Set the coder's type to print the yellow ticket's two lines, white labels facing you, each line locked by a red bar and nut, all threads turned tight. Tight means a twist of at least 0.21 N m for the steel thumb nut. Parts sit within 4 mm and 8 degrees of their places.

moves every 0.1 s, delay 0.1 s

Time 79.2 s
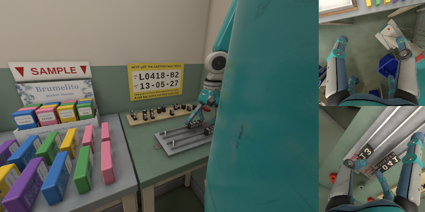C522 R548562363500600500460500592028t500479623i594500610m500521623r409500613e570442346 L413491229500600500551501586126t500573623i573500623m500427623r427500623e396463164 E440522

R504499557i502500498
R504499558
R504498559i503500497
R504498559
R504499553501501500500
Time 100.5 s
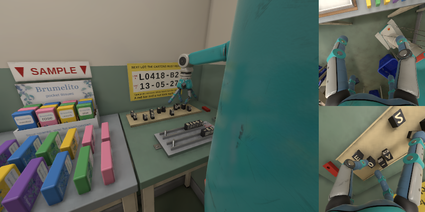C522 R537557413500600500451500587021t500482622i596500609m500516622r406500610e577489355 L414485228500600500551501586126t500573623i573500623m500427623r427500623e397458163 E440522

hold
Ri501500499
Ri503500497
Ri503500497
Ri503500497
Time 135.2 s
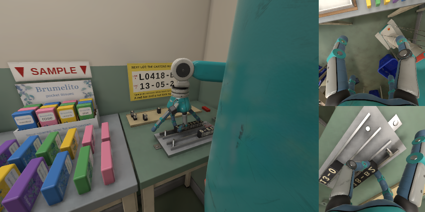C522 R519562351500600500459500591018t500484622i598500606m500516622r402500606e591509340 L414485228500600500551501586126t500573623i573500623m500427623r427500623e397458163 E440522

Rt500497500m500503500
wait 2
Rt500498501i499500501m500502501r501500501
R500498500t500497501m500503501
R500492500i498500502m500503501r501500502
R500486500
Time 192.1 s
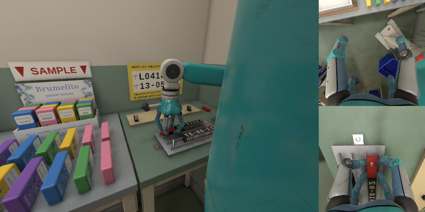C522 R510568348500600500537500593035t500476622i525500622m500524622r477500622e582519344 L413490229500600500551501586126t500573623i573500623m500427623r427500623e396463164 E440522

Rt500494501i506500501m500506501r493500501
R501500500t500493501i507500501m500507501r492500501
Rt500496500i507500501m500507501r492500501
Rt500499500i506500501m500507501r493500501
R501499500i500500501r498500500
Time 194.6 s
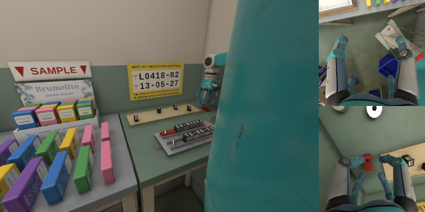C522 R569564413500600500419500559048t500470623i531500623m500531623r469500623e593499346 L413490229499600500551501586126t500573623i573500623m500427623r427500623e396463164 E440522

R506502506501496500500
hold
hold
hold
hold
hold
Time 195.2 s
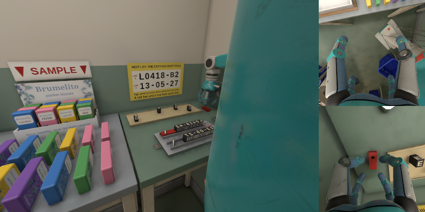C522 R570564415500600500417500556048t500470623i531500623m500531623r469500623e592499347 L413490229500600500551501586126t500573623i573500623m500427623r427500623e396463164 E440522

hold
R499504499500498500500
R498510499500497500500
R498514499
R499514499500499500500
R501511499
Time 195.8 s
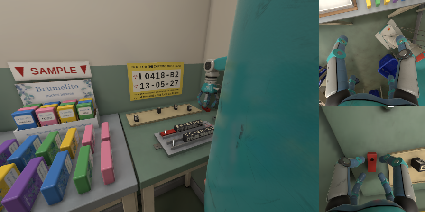C522 R569569415500600500415500553048t500470623i531500623m500531623r469500623e591502346 L413490229500600500551501586126t500573623i573500623m500427623r427500623e396463164 E440522

R501506500
R500502500
hold
hold
Rt500504500i495500500m500496500r504500500
Rt500505500m500495500r505500500
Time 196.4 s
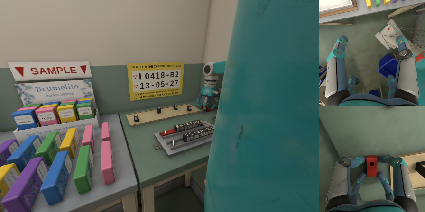C522 R570572415500600500415500553048t500470623i531500623m500531623r470500623e590504347 L413490229500600500551501586126t500573623i573500623m500427623r427500623e396463164 E440522

R501499500t500505500i495500500m500495500
Rt500502500i498500500m500498500
Rt500507497i489500496m500489496r511500496
Rt500502500i498500500m500498500r502500500
Rt500506498i490500497m500491497r509500497
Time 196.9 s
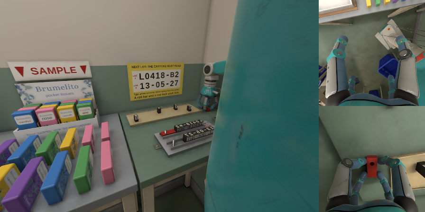C522 R570572415500600500415500553033t500477622i523500622m500523622r477500622e590504347 L413490229500600500551501586126t500573623i573500623m500427623r427500623e396463164 E440522

Rt500512495i483500492m500483493r516500493
R500497499t500514493i479500489m500479490r520500490
R500490499t500511495i484500492m500484493r516500493
R500482499t500509496i487500494m500487494r513500494
R498475495500503500500t500508497i488500495m500489495r511500495
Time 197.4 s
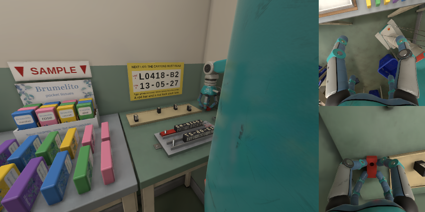C522 R569569414500600500415500553029t500479622i521500622m500521622r479500622e591502346 L413490229500600500551501586126t500573623i573500623m500427623r427500623e396463164 E440522

R493473488500506500500t500507498i489500496r511500496
R486478477500511500500i490500496m500490496r510500496
R479485467500516500500t500507497
R472492456499522500500t500506498i491500497m500492497r508500497
R467497449499525500500t500504498i493500498m500494498r506500498e516496487
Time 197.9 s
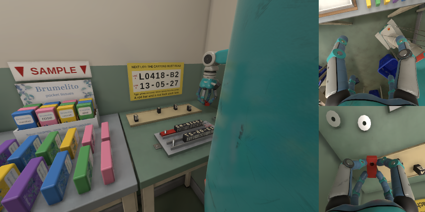C522 R560559400500600501431500572030t500478622i522500622m500522622r478500622e601496341 L413490229500600500551501586126t500573623i573500623m500427623r427500623e396463164 E440522

R465499446500527500500i494500498m500495498r505500498e512500489
R464498446500527500500t500503498i495500498m500495498
R464499446499527500500t500503499m500496498r504500498
R464499446499527501500t500504499i494500498m500494498r506500498
R464499446499527501500t500506497i491500496m500491496r509500496
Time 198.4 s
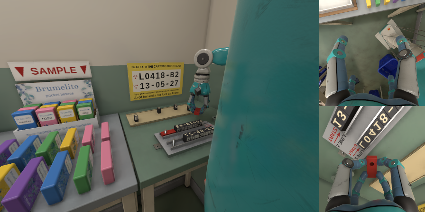C522 R540559371500600501474499597031t500478622i522500622m500522622r478500622e604498337 L413490229499600500551501586126t500573623i573500623m500427623r427500623e396463164 E440522

R465499446499527500500t500507497i489500496m500490496r510500496
R465499446500527500500i490500496
R465499447500527500500t500507497i489500495m500489496r510500496
R469501453499524501500t500508497r511500496
R475502462499520501500
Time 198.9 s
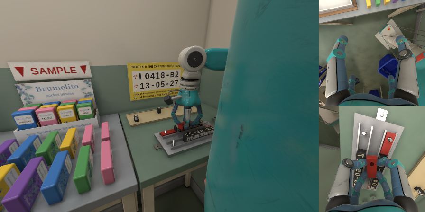C522 R521560342500600501522499598030t500478622i521500622m500522622r478500622e594507343 L413490229499600500551501586126t500573623i573500623m500427623r427500623e396463164 E440522

R483502473499514500500
R489502484500508500500
R495501492500504501500
Rt500507497i490499496m500490496r510499496
R501498500499500500500
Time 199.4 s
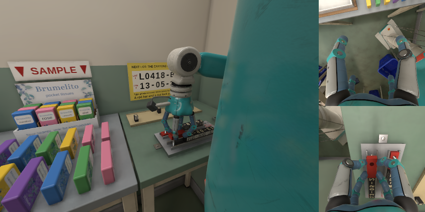C522 R516561334500600501536499593030t500478622i521500622m500522622r478500622e587514344 L413490229499600500551501586126t500573623i573500623m500427623r427500623e396463164 E440522

hold
Rt500506497i491499496m500491496r509499496
hold
Rt500506498r509499497
Rt500508498i489499496m499489496r511499496
Rt500509496i487499494m499487494r513499494
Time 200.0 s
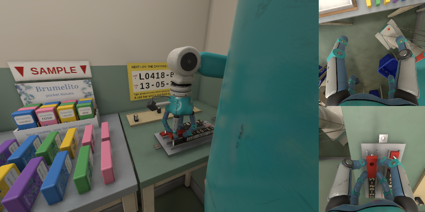C522 R516561334500600500536500593030t500478622i522500622m500522622r478500622e587513344 L413490229500600500551501586126t500573623i573500623m500427623r427500623e396463164 E440522

Rt500509496i487499495m499487495r513499495
Rt500507497i489499496m499489496r510499496
Rt500506497i490499496m499491496r509499496
Rt500505498i491499497m499491497r508499497
R501501500i492499497m499492497r508499497
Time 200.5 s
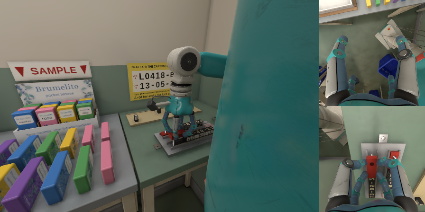C522 R516561334500600500536500593030t500478622i522500622m500522622r478500622e587513344 L413490229500600500551501586126t500573623i573500623m500427623r427500623e396463164 E440522

R501504501i491499497r508499497
R501504500500501500500i491499497r508499497
R501504500
R500506499
R500507499i492499497m499492497r507499497
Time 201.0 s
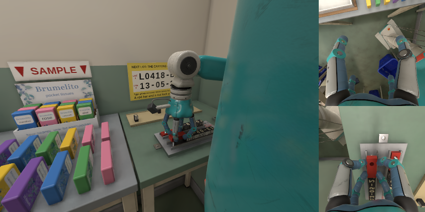C522 R516564335500600500537500593030t500478622i522500622m500522622r478500622e588515343 L413490229500600500551501586126t500573623i573500623m500427623r427500623e396463164 E440522

R500507500i492499497m499492497r507499498
R501507500i492499497m499493497r507499498
R501506500t500505498i492499497m499493497r507499497
R500504499
Ri493499497m499493497r507499497
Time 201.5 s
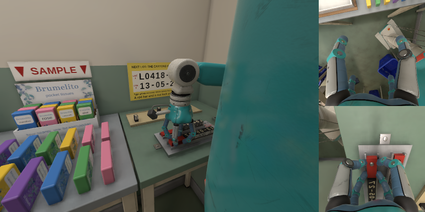C522 R516568335500600500537500593030t500478622i521500622m500522622r478500622e588516342 L413490229500600500551501586126t500573623i573500623m500427623r427500623e396463164 E440522

Ri493499497m499492497r508499497
R501500500t500506498i491499497m499491497r509499497
Ri491499496m499490496r510499496
Rt500505498i492499497m499492497r507499497
Rt500502499i497500499m500497499r502500499
Rt500499500i501500500m500501500r499500500
Rt500498500i502500500m500502500r498500500
Rt500497500i504500500m500504500r497500500
Rt500497500r497500500
Rt500497500m500504500r497500500
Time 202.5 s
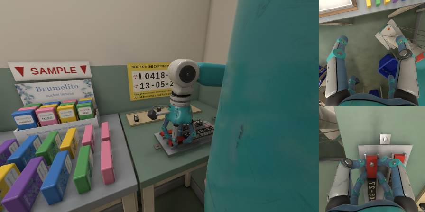C522 R516568335500600500537500593035t500476622i524500622m500524622r476500622e588516342 L413490229500600500551501586126t500573623i573500623m500427623r427500623e396463164 E440522

Rt500497500i503500500r497500500
R500498500i503500501m500503501
R500491500t500498501r497500501
R501483500501499500500r499500501
R506484504500496500500t500499501i501500501r499500501
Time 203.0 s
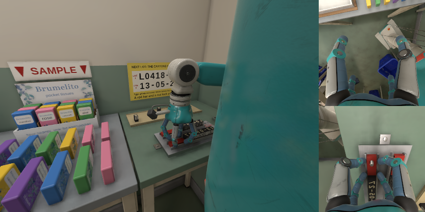C522 R516565335500600500536500593042t500472622i527500622m500527622r472500622e588515343 L413490229500600500551501586126t500573623i573500623m500427623r427500623e396463164 E440522

R511489509500492500500i502500501m500501501r499500501
R522494519500486500500t500499501
R532495528500478500500t500499500i501500500e532471487
R542497537500471500500m500501500
R548498543500466500500
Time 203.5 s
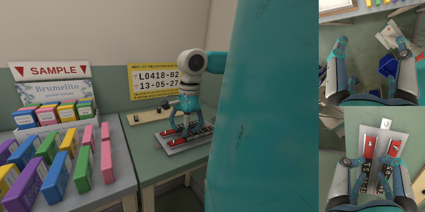C522 R527561344500600500510500600044t500471623i529500623m500529623r471500623e602501338 L413490229500600500551501586126t500573623i573500623m500427623r427500623e396463164 E440522

R551499546501464500500
R551499546501464500500
R551499545501463500500
R549500544500464500500
R544503540501468500500e505508491
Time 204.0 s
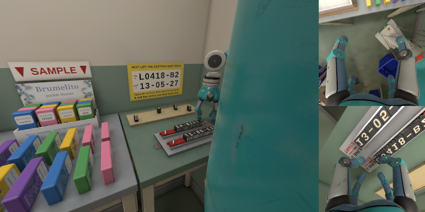C522 R554561369499600500446500584045t500471623i529500623m500529623r471500623e613492328 L413490229500600500551501586126t500573623i573500623m500427623r427500623e396463164 E440522

R536507533501473499500e501514495
R525508522500481499500e499506500
R515505513500488500500
R507502505501494500500
R502500501
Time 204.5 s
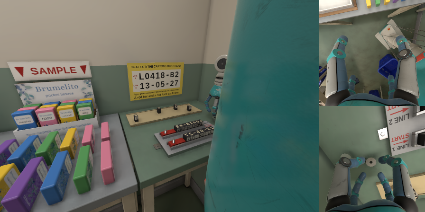C522 R569564383500600500419500559045t500471623i529500623m500529623r471500623e613495327 L413490229500600500551501586126t500573623i573500623m500427623r427500623e396463164 E440522

hold
hold
hold
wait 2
R499500499500510500500
R498501499500518500500
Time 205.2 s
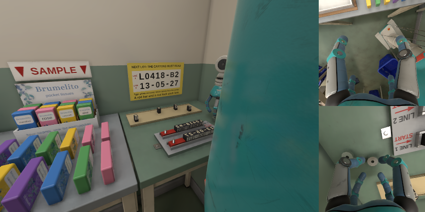C522 R569565383500600501422500563045t500471623i529500623m500529623r471500623e613495327 L413490229499600500551501586126t500573623i573500623m500427623r427500623e396463164 E440522

R499505499500513500500
R500510499
R500514500500501500500
R500515500
R500512500
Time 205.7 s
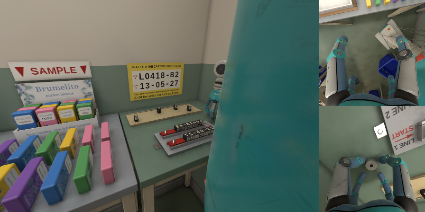C522 R569571383500600500431500572045t500471623i529500623m500529623r471500623e612499327 L413490229499600500551501586126t500573623i573500623m500427623r427500623e396463164 E440522

R500507500
R501503500
hold
Rr499500500
hold
Rt500503500i496500500m500496500r504500500
Rt500508500i492500500m500492500r508500500
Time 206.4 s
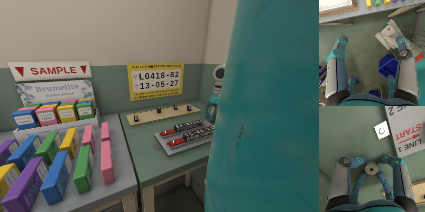C522 R569573383500600501430500572044t500471623i528500623m500529623r471500623e612500327 L413490229500600500551501586126t500573623i573500623m500427623r427500623e396463164 E440522

Rt500507498i489500497m500489497r511500497
Rt500517492i475500488m500475488r525500488
Rt500525486i465500477m500465477r535500477
Rt500524486i467500476m500468478r533500477
R500497500i468500478m500471481
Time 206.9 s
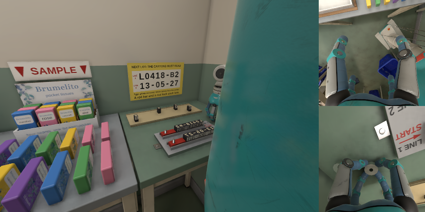C522 R569573383500600501430500572023t500479621i518500620m500516619r483500620e612500327 L413490229500600500551501586126t500573623i573500623m500427623r427500623e396463164 E440522

R500490500t500525485m500473482r530500480
R500481499500499500500i467500476r528500480
R497474497500495500500t500520489i472499482m500480488r522499487
R494472496500489500500t500517492i475499486m500483491r519499490
R488477493500479500500i475499486r519499490
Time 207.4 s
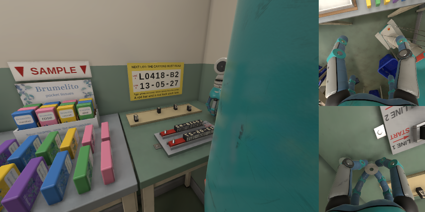C522 R567563382500600501425500566023t500479621i519500621m500516620r483500620e613495327 L413490229499600500551501586126t500573623i573500623m500427623r427500623e396463164 E440522

R483485490500468500500t500518491i475499485m501482490r520499489
R477492486500458500500i475499485m501482490r520499488
R473496484500452500500i475498485m501482489r520498488
R472498483500449500500i475498485m501482490r520498488e493489511
R472499483500449500500t500519490i473498484m501480489r522498487
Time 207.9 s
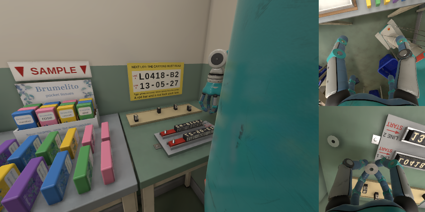C522 R554559375500600501400500493024t500479622i519500621m500516620r483500621e611490331 L413490229499600500551501586126t500573623i573500623m500427623r427500623e396463164 E440522

R472499483500449500500t500522487i470498480m501477485r525498483
R471499483500448500500t500521488i472498482m501478487r524498485
R471499483500448500500t500522487i470498480m501477486r525498484
R471498483500448500500t500524485i467498476m501474482r527498481
R472498483500448500500t500525484i466498475m502473481r529498480e480486519
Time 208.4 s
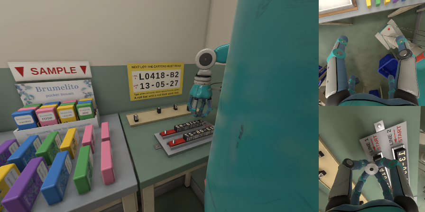C522 R539560365501600500450501413023t500480621i519500621m500516620r484500620e603485340 L413490229499600500551501586126t500573623i573500623m500427623r427500623e396463164 E440522

R472499483500449501500i466498475m502473481r529498480e477482519
R472499483500449501500i466498475m502473482r528497480e474483519
R472499483500448500500i466497474m502473482r528497480e474489518
R471498483500448500500i466497474m502473482r528497480e474497517
R471498483500449501500i466497474m502474482r528497480e480512513
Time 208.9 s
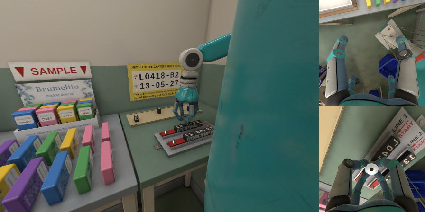C522 R523560356501600500544500410023t500480621i519500621m500516620r484500620e589478350 L413491229500600500551501586126t500573623i573500623m500427623r427500623e396463164 E440522

R472498483500449501500i466497474m502474482r528497480e482525511 Le500501501
R473500482499449500500i466497474m502474483r528497481
R475500485500455500500i465497474m503474483r528497481
R479503487500463501500i465497474m503474483r528497481
R486503491500474501500i465497474m503474483r528497481
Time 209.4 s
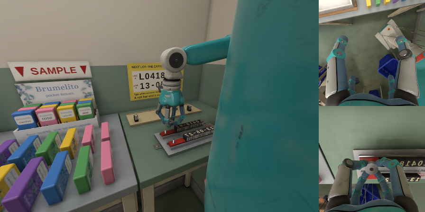C522 R509561348500600500597500475023t500480621i519500621m500516620r484500620e579492355 L413490229499600500551501586126t500573623i573500623m500427623r427500623e396463164 E440522

R492502495500484500500t500524486i468497477m503477486r525496484
R497500498500493500500t500519490i474496484m503484492r518496490
Ri474496483m503484492r518496490
Ri473496483m503484491r518496490
Ri473496483m503483491r518496489
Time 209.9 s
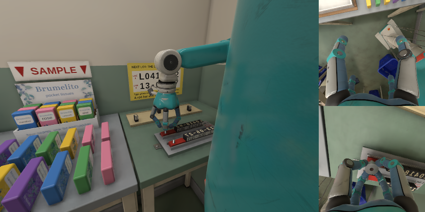C522 R507562347500600500599500489024t500479621i519500621m500516621r483500621e577494356 L413490229500600500551501586126t500573623i573500623m500427623r427500623e396463164 E440522

Ri473496483m504484491r518496489
Ri473496483m504484491r518496490
Ri473496483m504484491r518496490
Rt501519489i473496483m504484491r518495490
Ri473496483m504484491r518495490
Ri473496483m504484492r518495490
Ri473496483m504484492r518495490
R500499499500498500500i473496483m504484492r518495490
R501501500500492500500i473496482m504484491r518495490
R502503500500487500500t501520489i473496482m504484491r518495490
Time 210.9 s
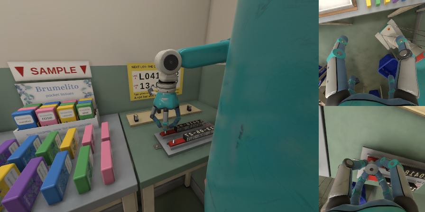C522 R507562346500600500600500492024t500480621i519500621m500517621r483500621e577494356 L413490229500600500551501586126t500573623i573500623m500427623r427500623e396463164 E440522

R502503500500490500500i473496482m504484491r518495490
R501502500i473495483m504484492r518495491
R500502499t501520489i473495483m504484492r518495491
R500502499t501520489i473495483m504484492r518495490
R500503500i473495482m504484491r519495489
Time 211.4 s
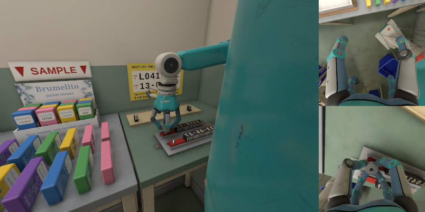C522 R507564347500600500600500503024t500480621i519500621m500517621r482500621e577495355 L413490229500600500551501586126t500573623i573500623m500427623r427500623e396463164 E440522

R500503500t501521488i472495482m504483491r520495489
R500502499i471495481m504482490r521495488
R501501499500502500500t501522487i471495480m504482490r521495488
R500500500500514500500t501522487i470495480m504481489r522495487
R500499500500528500500t501524485i469496477m504479487r524495485
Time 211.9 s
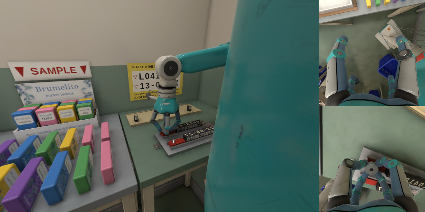C522 R507566347500600500600500499024t500480621i519500621m500517621r482500621e577497355 L413490229500600500551501586126t500573623i573500623m500427623r427500623e396463164 E440522

R500499500500541500500t501525484i467496475m504477486r526495483e503510497
R500499500500550500500t501526483i466496473m504475484r528495481
R501499500501555500500t501526482i465496473m504474483r529495480
R501499500501555500500t501526482i465496473m504474483r529495480e503516494
R501499499500555500500t501525483i466496473m504474483r530495480
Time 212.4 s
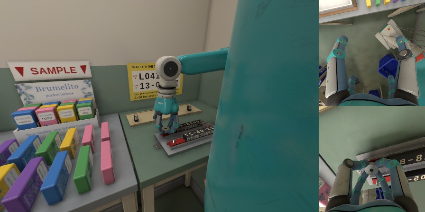C522 R507566347500600500565500424022t500481620i518500620m500517621r482500621e579503353 L413490229500600500551501586126t500573623i573500623m500427623r427500623e396463164 E440522

R501499499500555500500i466496474m504474483r530495480
R501499499500555499500i466496474m504473483r530495480
R502499500500555499500i466496474m504473483r530495480
R502499500500556500500i467496474m504473483r530495480e502518492
R502499499500555500500t501524484i467496474m504473482r530495479
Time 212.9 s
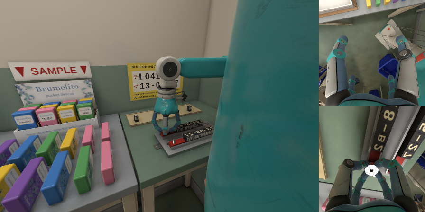C522 R507566347500600500468500405022t500482620i517500620m500518621r482500621e580511350 L413491229500600500551501586126t500573623i573500623m500427623r427500623e396463164 E440522

R502499499500555500500t501524484i467496474m503472482r530496479
R502499499500555499500i467496474m503472482r530496479e499520490
R502499499500555499500i467496474m503472482r530496479
R502499500500555499500i467496474m503472481r531496478e499509496
R502499499500555500500i467496474m503472481r531496478e500499501
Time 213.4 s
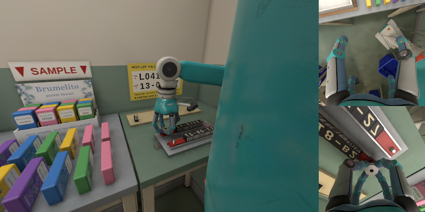C522 R507566347500600501402500479022t500483620i517500620m500518621r482500621e579520345 L413490229500600500551501586126t500573623i573500623m500427623r427500623e396463164 E440522

R502499499500555500500i467496474m503471481r531496478e500500500
R502499500499555500500t501523485i467496474m503471481r531496478e500497501
R502499500499555500500i467496474m503471481r531496478e500499500
R502499499499556499500i467496475m503471481r530496479e500500500
R502499499499556499500i467496475m503471481r530496479e500499501
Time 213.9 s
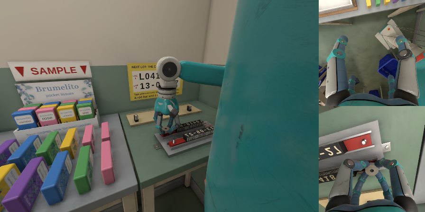C522 R507566347500600501432499573022t500483620i517500620m500518621r482500621e579520346 L413490229500600500551501586126t500573623i573500623m500427623r427500623e396463164 E440522

R502499499500555500500i467496474m503471480r530496478e500501499
R502499499500555500500i467496474m503471480r530496478e501499500
R502499499499555500500i467496474m503471480r530496478e501502498
R502499499499555500500i467496474m503471480r530496478e501501499
R502499499500555500500t501523485i467496474m503471480r530496478
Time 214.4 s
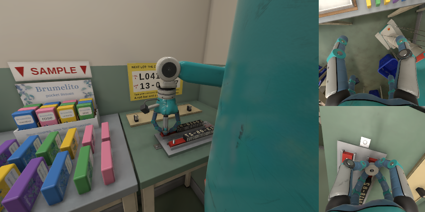C522 R507566347500600500529500596022t500482620i517500620m500518621r482500621e579520345 L413490229500600500551501586126t500573623i573500623m500427623r427500623e396463164 E440522

R502498499500553500500i467496475m503471481r530496479e499514492
R502499499500546500500i467496475m503471481r530496479
R502499499500536500500i467497474m503471480r530496478
R502499499500520500500i467497475m503471481r530496478
Ri467497475m503471481r530496478
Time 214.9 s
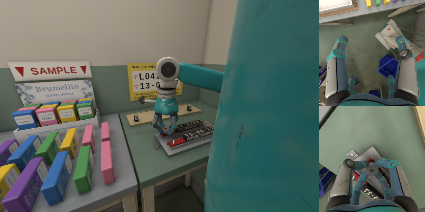C522 R507566347500600501588499547022t500482620i517500620m500518621r482500621e578526342 L413490229500600500551501586126t500573623i573500623m500427623r427500623e396463164 E440522

Ri467497475m503471481r530496478
Rt501523485i467497475m503471480r531496478
Rt500518490i473498483m502477487r524498485
Rt500506497i490499495m501492496r509499496
R502499499500495500500t500499500i501500500m500501500r499500500
R502499499500484500500t500498500i502500500m500502500r498500500
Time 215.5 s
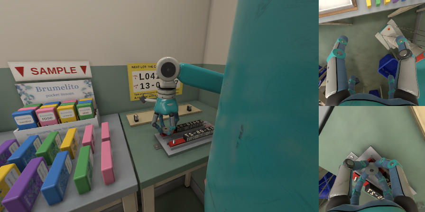C522 R507566347500600501591499542024t500481621i518500621m500518621r481500621e578527342 L413490229500600500551501586126t500573623i573500623m500427623r427500623e396463164 E440522

R502499499500471500500t500498500i502500500m500503500r497500500
R501498499500457500500t500498500i502500500m500503500r497500500
R500497499500446500500t500498499
R499497499500443501500t500499499
R500498500500443501500t500501500i500500499
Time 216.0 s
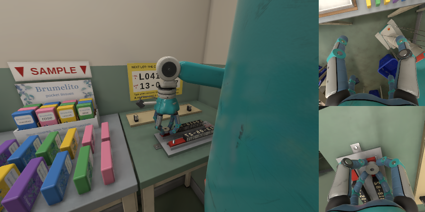C522 R507566347500600501540499592032t500477621i522500622m500522621r478500621e579518347 L413490229500600500551501586126t500573623i573500623m500427623r427500623e396463164 E440522

R500499500500443500500t500499502i503500501m500504501r497500501
R500499500500443500500t500498502
R500498500500443500500t500497501i504500501m500504501r496500501
R500498500500443500500t500497501i503500501m500503501r497500501
R501499499500443500500t500497501i503500501m500503501r497500501
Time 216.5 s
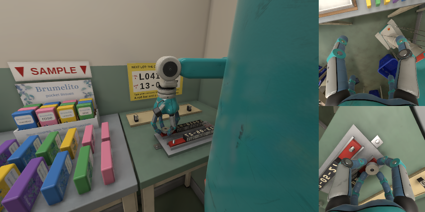C522 R507566347500600501439499579037t500475622i525500622m500526622r474500622e579507352 L413490229500600500551501586126t500573623i573500623m500427623r427500623e396463164 E440522

R501499500500443500500t500497501
R500499500500443500500
R500499500500443500500i501500500
R500498499500443500500
R501498499500443500500
